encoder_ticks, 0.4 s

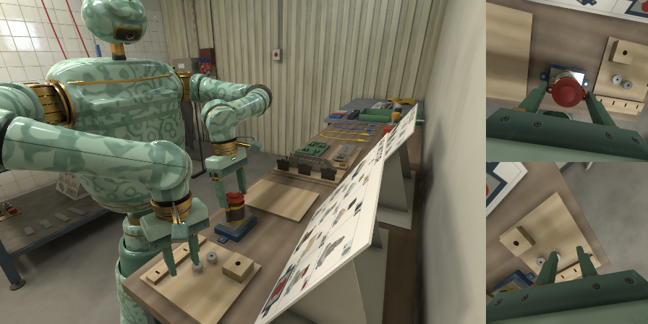R joints 106 40 -117 99 -109 81 -126, 492 -214 72, 0 0 -100, -35 -94 0, 36. L joints 89 15 -90 99 107 -105 -64, 458 3 103, 15 -3 -99, -4 -100 2, 74. Torso joints 329. Base. Camera 811 -443 433, -53 76 -38, 83 56 -5
3259,2503,717,3177,806,2966,620,36,3064,2216,1027,3180,3267,849,1318,74,329,0,0,2048

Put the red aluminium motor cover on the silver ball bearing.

3259,2504,717,3177,806,2966,620,36,3062,2216,1026,3179,3265,850,1313,65,329,0,0,2048
